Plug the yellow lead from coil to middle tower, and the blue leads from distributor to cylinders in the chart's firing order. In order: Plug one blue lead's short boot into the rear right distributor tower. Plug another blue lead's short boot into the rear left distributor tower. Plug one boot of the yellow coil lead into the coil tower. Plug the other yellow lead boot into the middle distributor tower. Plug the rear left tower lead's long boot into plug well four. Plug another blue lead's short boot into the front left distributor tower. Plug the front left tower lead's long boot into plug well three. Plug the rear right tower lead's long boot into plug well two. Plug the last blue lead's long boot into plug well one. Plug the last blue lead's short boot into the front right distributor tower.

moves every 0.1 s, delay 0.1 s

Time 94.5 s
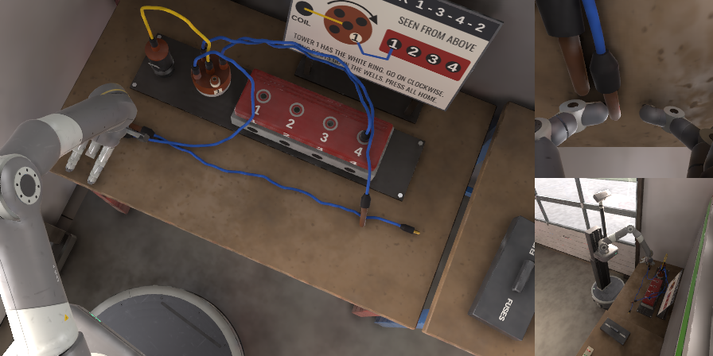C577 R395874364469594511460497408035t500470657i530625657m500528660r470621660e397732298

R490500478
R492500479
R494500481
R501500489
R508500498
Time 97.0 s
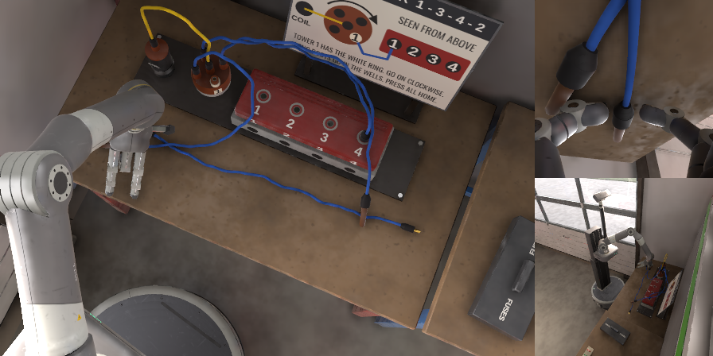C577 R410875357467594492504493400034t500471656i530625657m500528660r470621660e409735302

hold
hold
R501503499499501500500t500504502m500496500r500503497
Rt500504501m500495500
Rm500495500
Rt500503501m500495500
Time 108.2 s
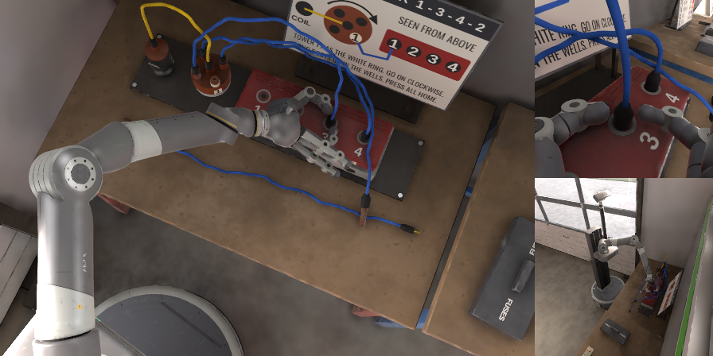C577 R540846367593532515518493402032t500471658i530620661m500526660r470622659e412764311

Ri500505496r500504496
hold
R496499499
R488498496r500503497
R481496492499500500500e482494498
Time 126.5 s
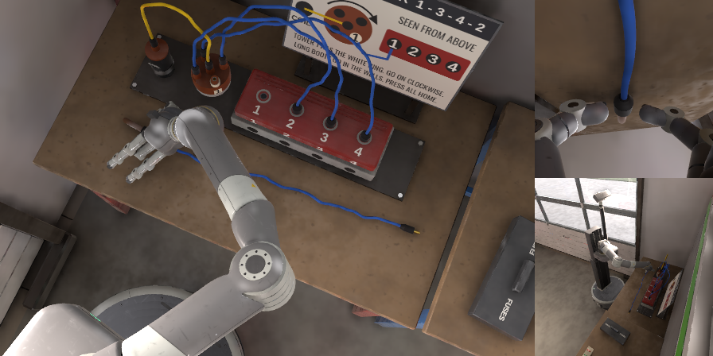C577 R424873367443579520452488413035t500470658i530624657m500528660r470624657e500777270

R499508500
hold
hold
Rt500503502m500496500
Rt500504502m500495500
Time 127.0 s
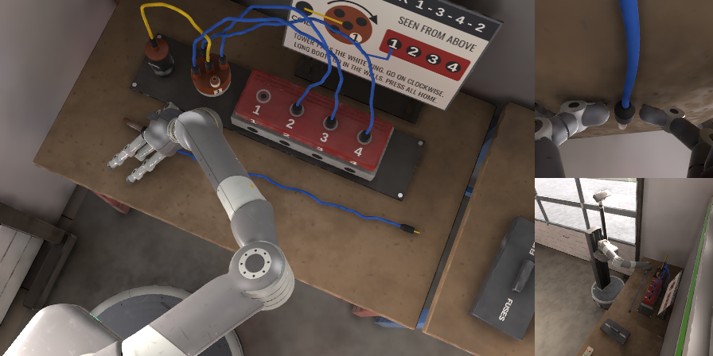C577 R424874367443579521452489413034t500471656i530624657m500528660r470624657e500777270

hold
Rt500503501m500495500
Rt500502501m500495500
Rt500502501m500495500
Rt500503501m500501500
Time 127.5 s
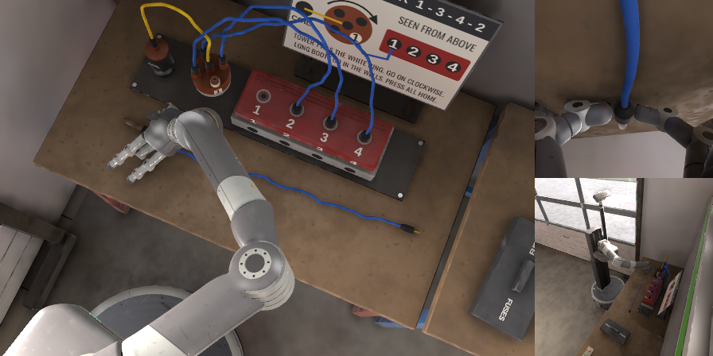C577 R424874367443579521452489413023t500475657i530624657m500521660r470624657e500777270

Rt500503501
Rt500503501
Rt500503501
Rt500503501
Rt500501500i500499501m500494498r500499501
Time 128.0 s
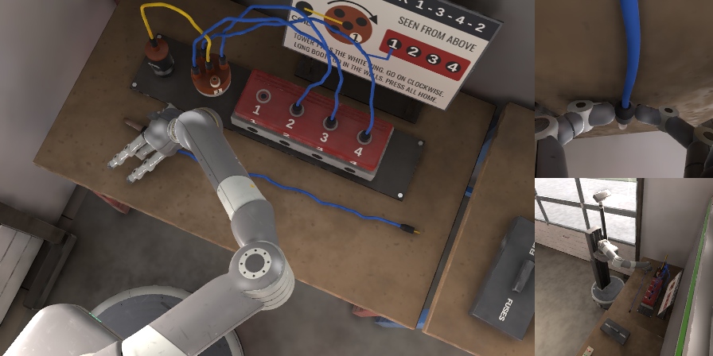C577 R424874367443579521452489413021t500478657i530624657m500523660r470624657e500777270

Rt500507496i500494505m500484492r500494505
Rt500513493i500493506m500475486r500493506
Rt500515492i500492506m500476485r500492506
Rt500515493i500492506m500477487r500492506
Rt500515493m500477487r500492506
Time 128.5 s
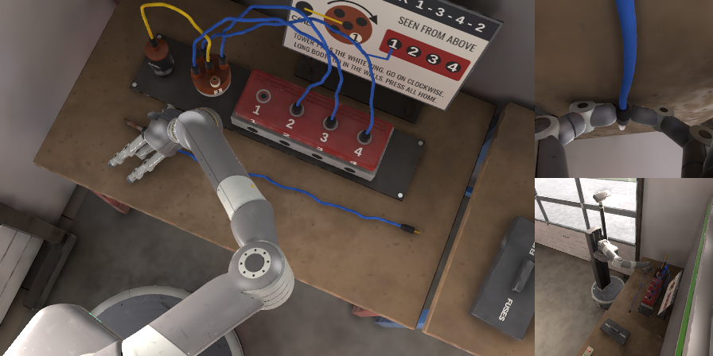C577 R424874367443579520452488413011t500481655i530620661m500516658r470615665e500778271

Rt500515493i500492506r500492505
R499503500t500515493m500477487r500492505
R499501500i500492506r500492505
R499494500m500476486r500492505
R500485500i500492506r500492504
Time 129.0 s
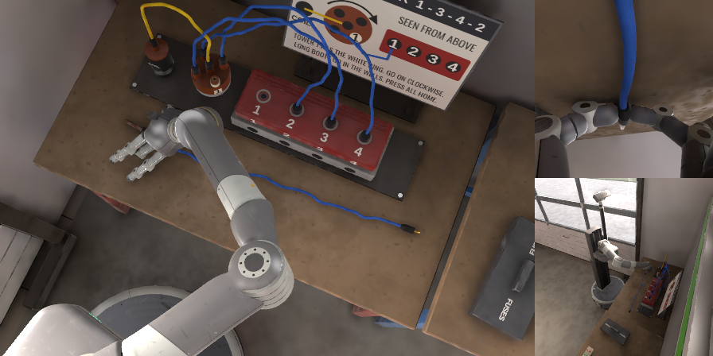C577 R424874367443580520452487413010t500483656i530618663m500516659r470604672e500778271

R501480500502498496500i500492505
R502481500502496491500t500512494i500492505m500480489r500495502
R505481501502495485500t500508496i500492505m500485493r500493503
R510480502502496480500t500506497i500492505m500490495
R516479501502498477500t500507496i500492505m500487493r500497501
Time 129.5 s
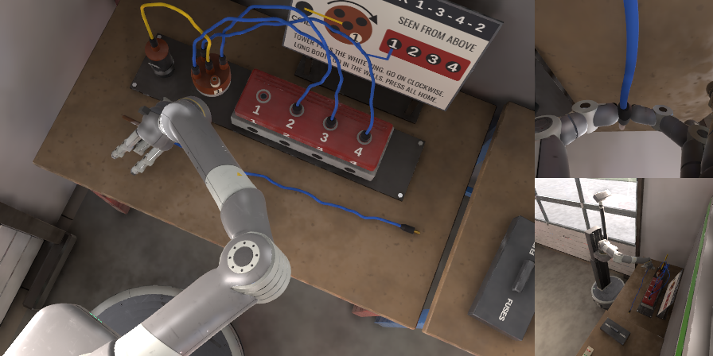C577 R427863367460589520456501410011t500482656i530603672m500516660r470593677e494757274

R521478501503500476500t500507497i500492504m500488494e469440509
R526478502503500476500t500509496i500496502m500484492r500502499
R529479502502498476500t500510495m500482490
R531479502501496476500t500512493i500498500m500479488
R532479501500494477500t500514492m500477486
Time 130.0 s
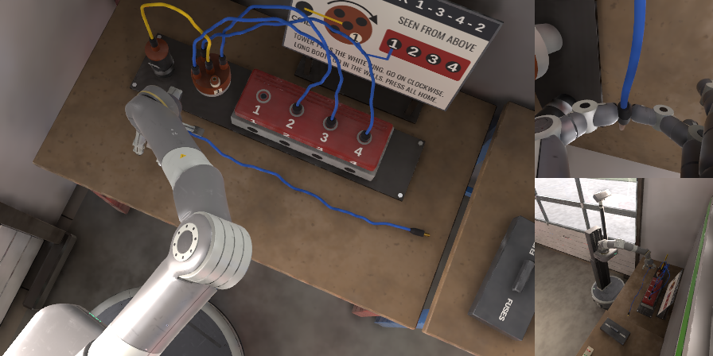C577 R443851369501596526466525409011t500482657i530596676m500516660r470593677e477729276

R534479500498492477500t500515491m500475484
R536478501497492477500r500501500
R539476502497492477500t500516491m500474484
R542475503496493477500e485489502
R543475505495493478500e488494503
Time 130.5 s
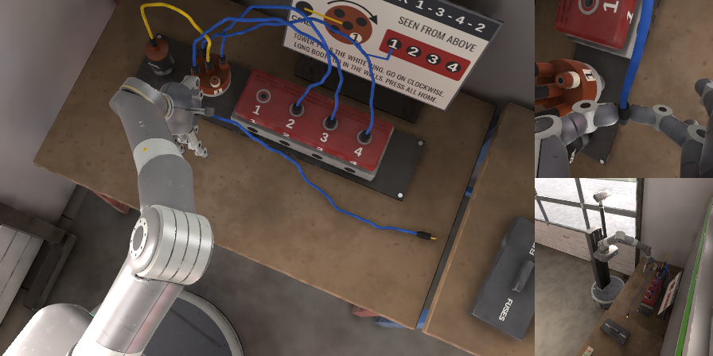C577 R462840370534590527490532406010t500483657i530595676m500516659r470595677e467720276

R544476508494493479500e490498505
R544477511493492479500e492502508
R545480514492492479500e494508512
R543486517492493478500e495514517
R540492518492493479500
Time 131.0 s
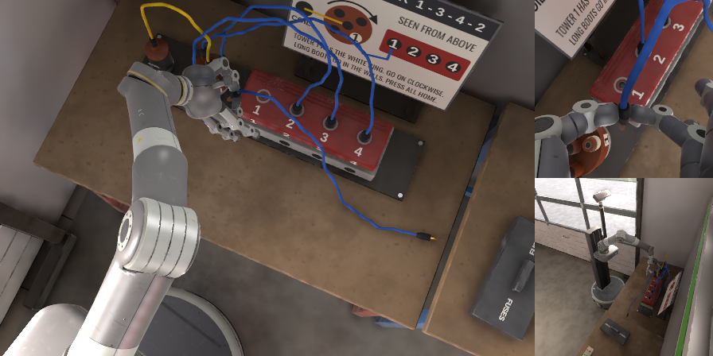C577 R487826377563574525515520403009t500483657i530595676m500516660r470595677e463719279

R531499516491493481500
R522505511492494485500
R512511506495496490500
R505513502497498495500
R500510500
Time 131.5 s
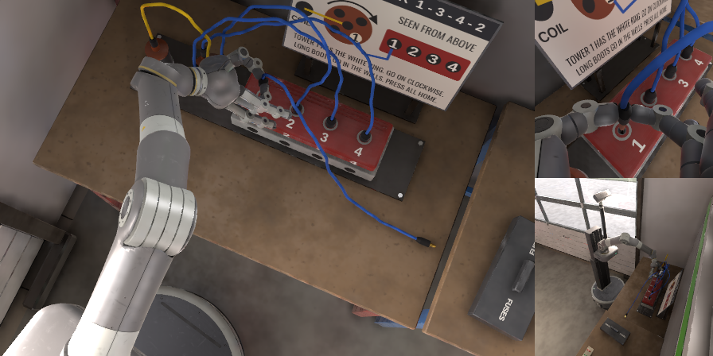C577 R499828384578557525529502404009t500483657i530595676m500516660r470594677e460730289

Rt500513493i500498501m500478488r500498500
Rt500510495i500495502m500484491r500496502
Rt500507496i500496502m500488494
Ri500499501r500499500
Ri500502500r500501499
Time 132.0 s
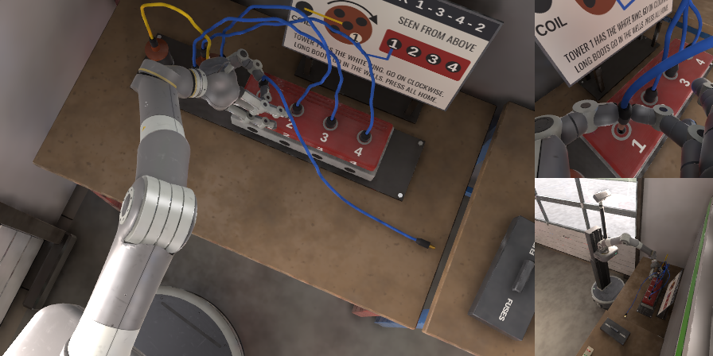C577 R499829384578557525529501404011t500483657i530591678m500517660r470591678e460730289

R501500499
Rt500507497i500502499r500503499
hold
hold
R499505500499500501500
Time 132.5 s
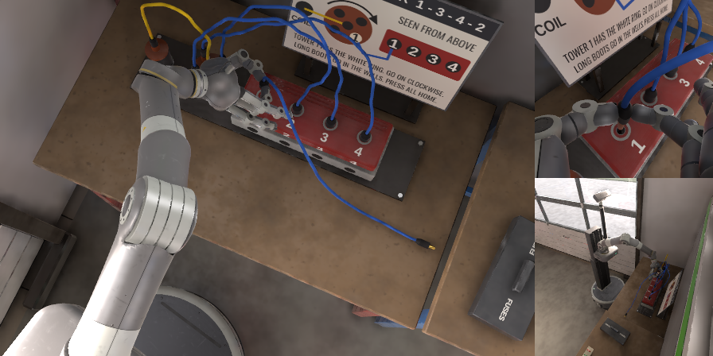C577 R499829384578557525529501404011t500483657i530594677m500517660r470594677e460730289

R498509501499500502500
R499510502500500502500
R500510501
R500510500
R500509500
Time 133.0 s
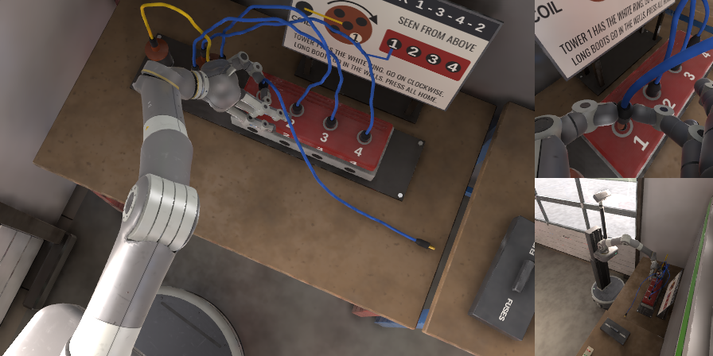C577 R499835384577559524529501404012t500482657i530594677m500518661r470594677e461733291

R499505500
R499502500
R500500500
hold
hold
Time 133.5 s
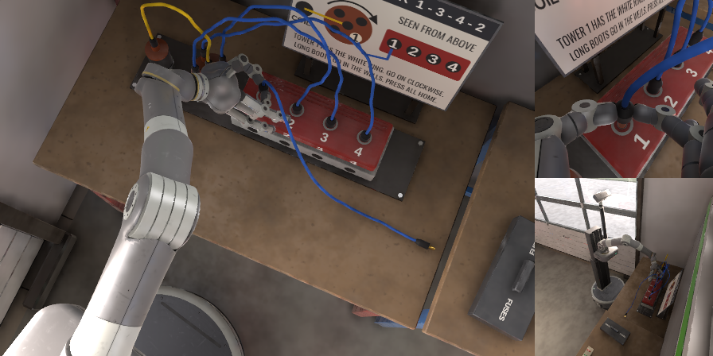C577 R499836384577559524529501404014t500482658i530594677m500519661r470594677e461734291

Rm500484491
hold
R500499501
hold
hold
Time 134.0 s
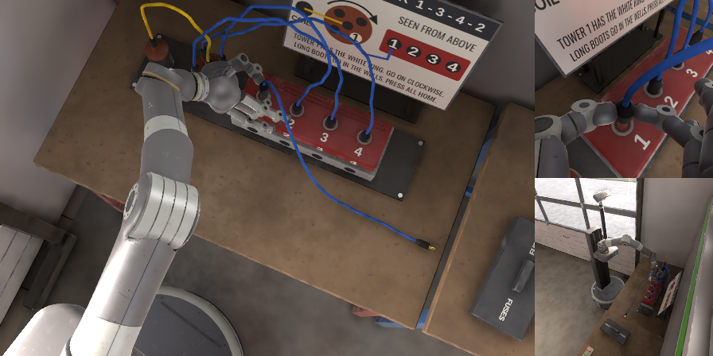C577 R499836384577559524529501404016t500481658i530594677m500520661r470594677e461734291

hold
R500505500e503505501
R500511500e503509503
R500514500499499499500t500510494m500481490e501510505
R499514500t500509495m500482491
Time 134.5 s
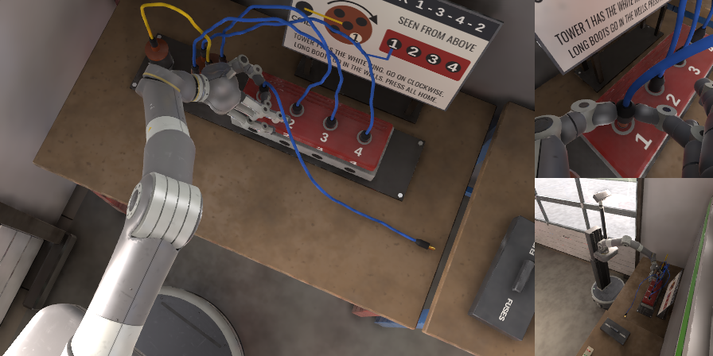C577 R499839384577558524529501404016t500481658i530594677m500520661r470594677e461737293

R499517500t500511494m500480490
R500517500t500513493m500477488
R499520499499500500500t500514492m500475486
R500522500t500516491m500472484
R500521500499500500500t500518490m500470482
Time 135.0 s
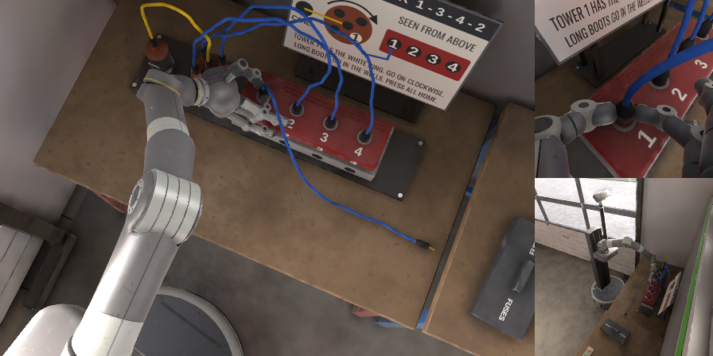C577 R499846385578558524530500405016t500481658i530594677m500520661r470594677e461741295

R499518499m500469481
R499513499
hold
R499507499
R499503499
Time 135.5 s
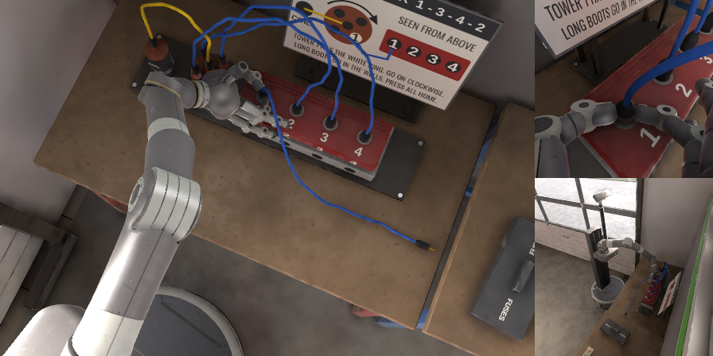C577 R499848385578558524530500405016t500481658i530594677m500520661r470594677e461743296

R499499500
R499496500
Rt500517490m500471483
R500496500m500470482
Rt500518489m500469481
hold
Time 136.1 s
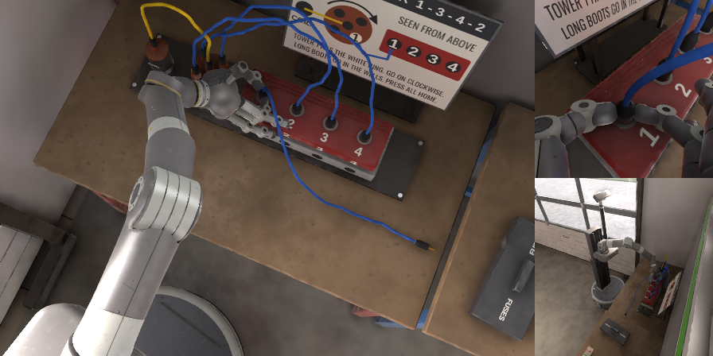C577 R499848385578558524530499405016t500481658i530594677m500520661r470594677e460742296

R499497500t500514492m500476486
R499502500t500505498m500491497
R499505500t500499500m500500501
R499502499t500498500m500501500
R500498499t500496500m500502500
Rt500496500m500503499e504500498
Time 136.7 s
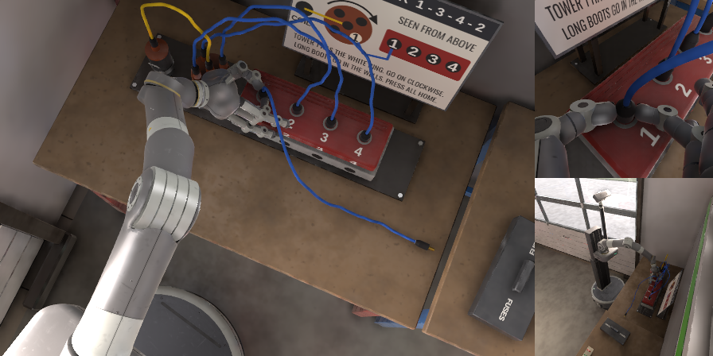C577 R498847385578558524530499405020t500479658i530594677m500522662r470594677e460742296

R500499500t500492500i500515492m500505498r500515492
Rt500494499i500517491r500520489
Ri500520488m500502499r500523485
R500500499t500499500i500516489r500516489
Ri500513490m500499500r500511492
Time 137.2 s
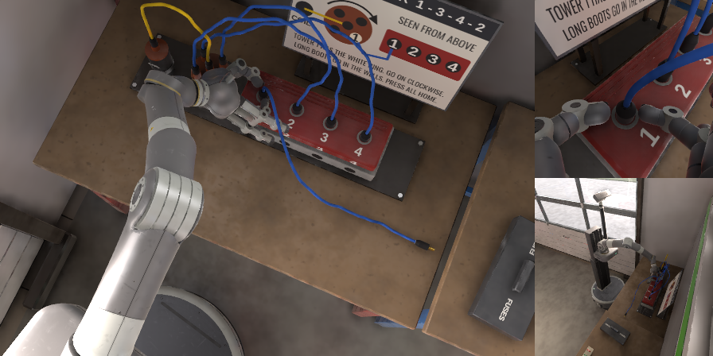C577 R498847385578558524530499405032t500472657i530613666m500527660r470616664e461742295

R501500499r500506495
Ri500504496
R500500499i500502498r500502498
Rr500503497
Ri500501499
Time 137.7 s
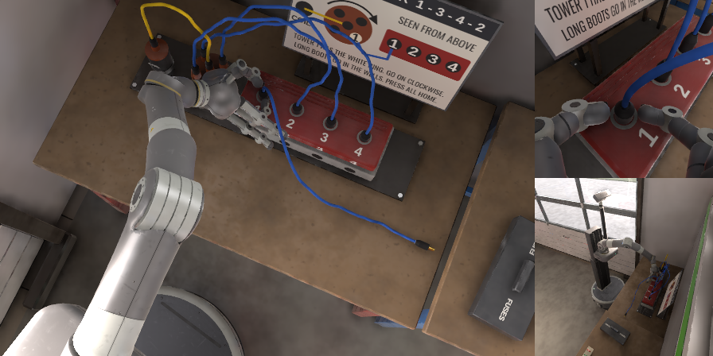C577 R499847384578558524530499405031t500472658i530624658m500526660r470622660e461742295

Rr500504496
R497497497
R492491493
R488486489
R486486486
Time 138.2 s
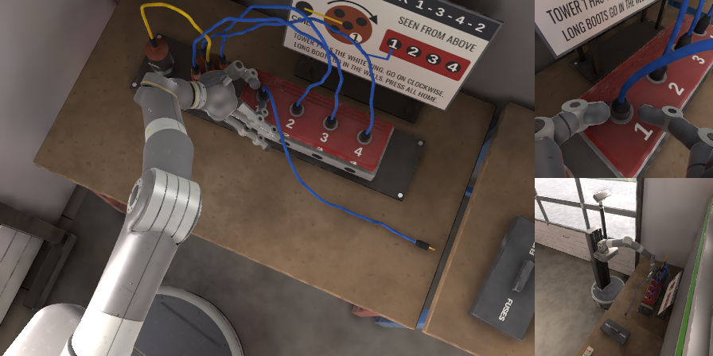C577 R496843381578558524530499405031t500472658i530624657m500526660r470622660e460737294

R485491478498498500500
R483496468497496499500
R487499458495492499500e503475481
R495500451492486499500e512473472
R507502448490482499500e516472465
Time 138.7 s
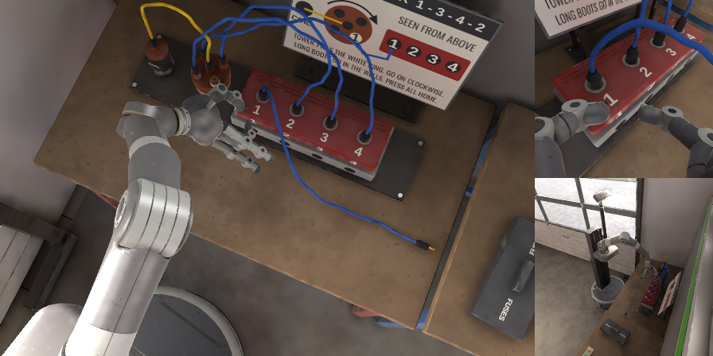C577 R489841362575558531543492410031t500472658i530624657m500526660r470622660e461723284

R516503448489481499500e519474461
R522504450490481500500e521477458
R526505452490481500500e521480456
R530506455489481499500e521485456
R533507458489481499500
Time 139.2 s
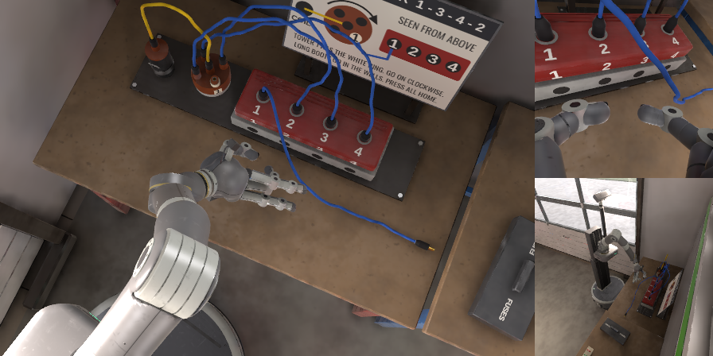C577 R500843338564563543570476432031t500472658i530625657m500526660r470622660e470713266

R536509461489480499500
R540510465488479499500
R544510469487479498500
R547510474487480498500
R548511477486481499500
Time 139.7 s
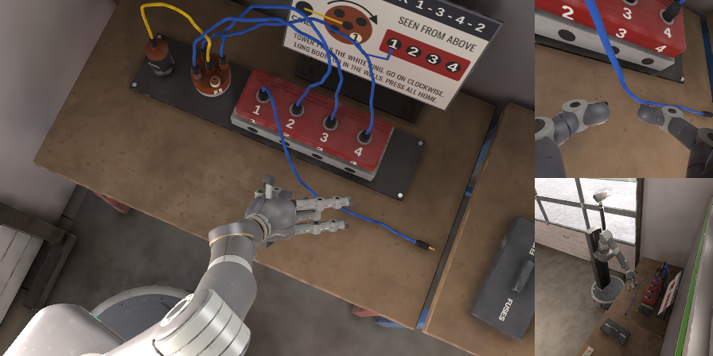C577 R522849319549572550587461471031t500472658i530625657m500526660r470622660e481709245

R550510479485482499500
R551509482483482498500
R550509484482482497500
R550507485481483496500
R550506485481483495500
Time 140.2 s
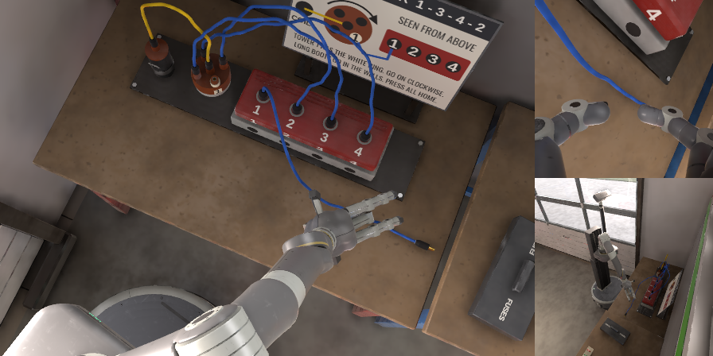C577 R553855309536585538586454522031t500472658i530625657m500526660r470622660e488715242

R549504486480483494500
R547503486479483494500
R545501488478483495500
R543500488478483495500
R540500490478483496500
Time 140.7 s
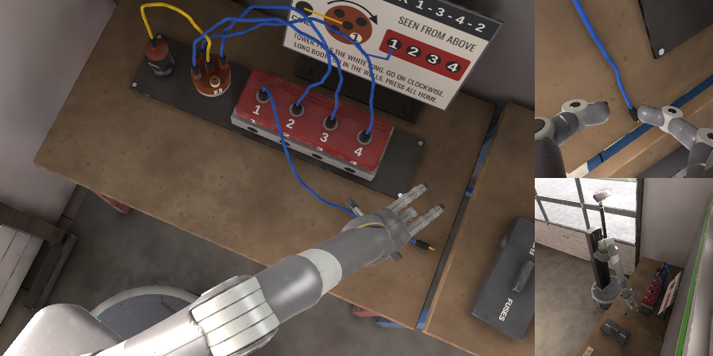C577 R577857302535592518568462562031t500472658i530625657m500526660r470622660e491724251

R537500491479483497500
R531501493481484497500
R524504494483487498500
R516507497487491499500
R508510500492494499500
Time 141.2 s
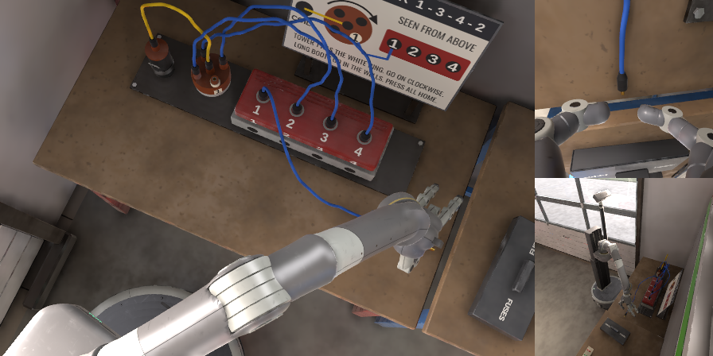C577 R595858297538592494543488590031t500472658i530625657m500526660r470622660e496741262

R503509500496497500500
hold
R500501501
hold
hold
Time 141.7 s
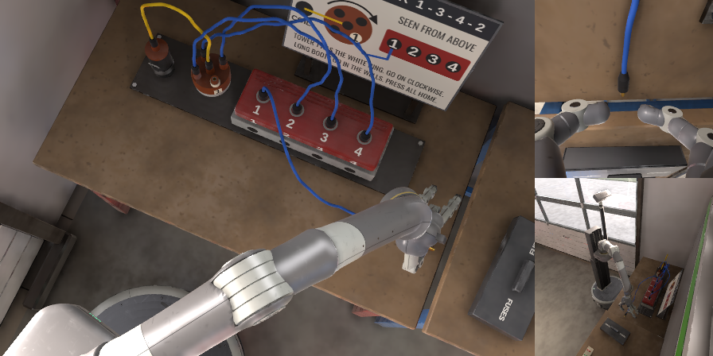C577 R596861297538592492540492591031t500472658i530625657m500526660r470622660e497744263

hold
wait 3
R502508500t500501499i500499501m500498499r500502498
R503517500t500503499i500496504m500495498r500500499
R504523500t500501500i500500501m500499500r500503497
R504523500i500501499
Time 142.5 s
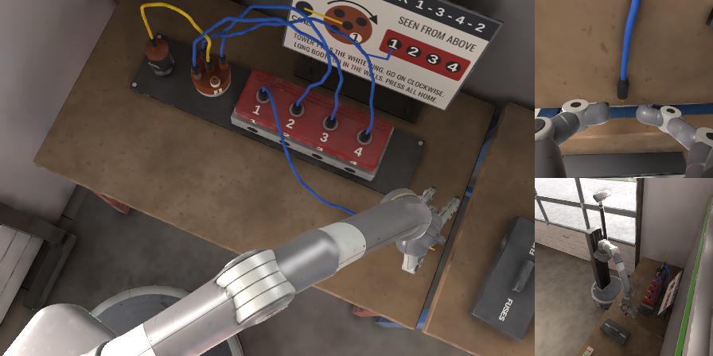C577 R597867297538592491540492591027t500473657i530623658m500523659r470619662e498749264

R502519499r500505496
R502515499i500502498r500505496
R501511500i500504496r500505496
R501508500r500502498
hold
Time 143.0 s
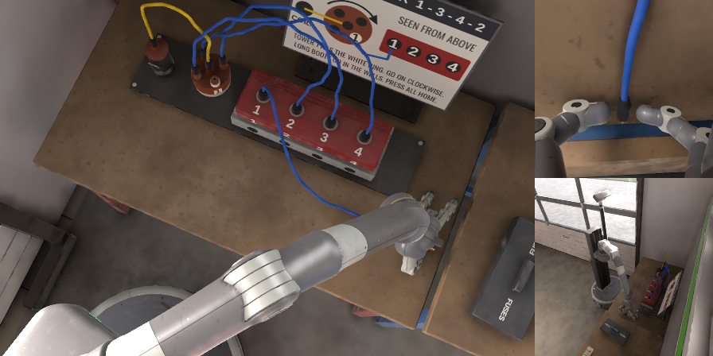C577 R598874297538592491540492591028t500473657i530622660m500525660r470624657e500755265

R500504501i500503497
Rt500499501
Ri500503497
Rt500503501m500496500
Rt500504501
Rm500495500
Rt500503501m500495500
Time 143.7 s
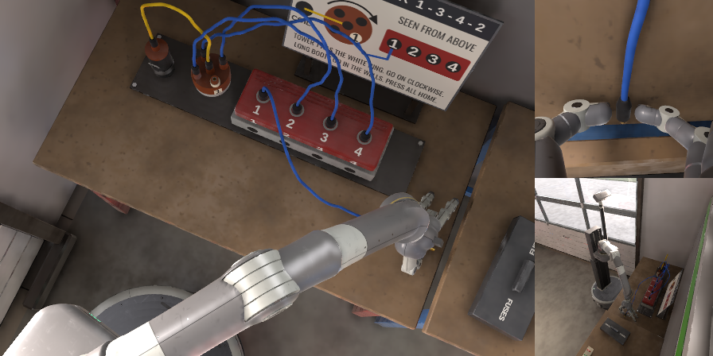C577 R598874297538592491540492591023t500476657i530621660m500521660r470624657e500755265

Rt500502501m500495500
Rt500503501m500495500
Rt500503501m500495500
Rt500503501m500501500
Rt500499501m500499500
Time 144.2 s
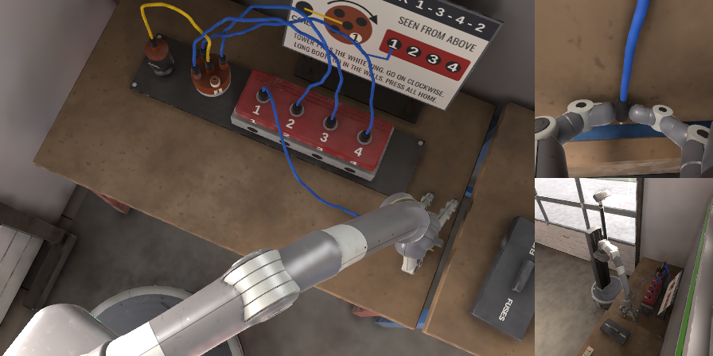C577 R598874297538592491540492591013t500479657i530621660m500515660r470624657e500755265

Rt500505497i500502498m500489494r500497503
Rt500510494i500498501m500479487r500493506
Rt500515492i500495504m500474483r500493506
Ri500493506m500476484r500492506
R500503499500500500500t500516492i500492506m500475485r500492506
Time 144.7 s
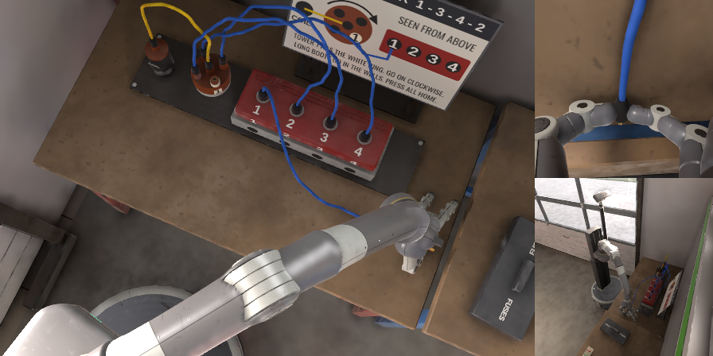C577 R598875298538592492540491591010t500480656i530618663m500513659r470618663e500755265

Rt500517491i500492506m500475484r500492506
Ri500492506r500492505
Rt500516491r500492505
R499502499i500492506m500474483r500493504
R499494499r500493504
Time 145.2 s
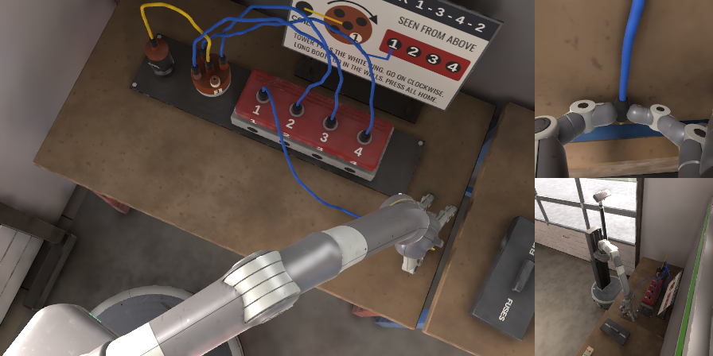C577 R598874298539592493540490591010t500480657i530615665m500513660r470606671e500754264

R499485499499500500500
R498481499502503499500r500495502
R497481500506507497500t500513493i500497502m500479487r500496502
R494482500509512496500t500510495i500496502m500483490r500494503
R490481500512516495500t500508496i500497502m500487492r500494503
